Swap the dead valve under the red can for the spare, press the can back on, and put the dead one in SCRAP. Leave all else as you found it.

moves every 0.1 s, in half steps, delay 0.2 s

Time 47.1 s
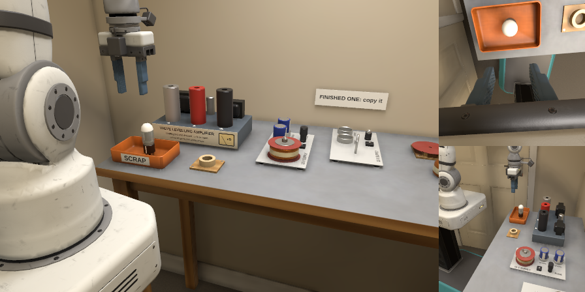C524 R450545430500600500594500465046e442428358

done
